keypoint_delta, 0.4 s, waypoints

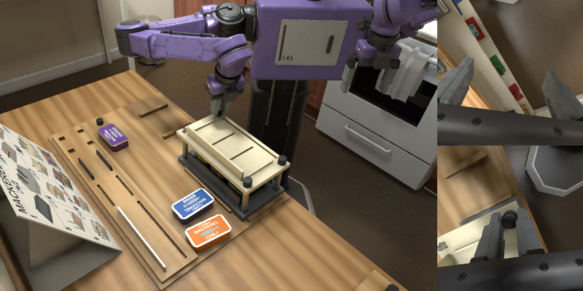R 26 603 832, -12 97 23, 90 0 43, 21. L 403 499 805, 0 100 0, 100 0 4, 94. Base. Camera 757, 3 67 74, 100 -4 0

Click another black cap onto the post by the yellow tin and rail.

R499506499520500510483500493 L500500500 B500500500
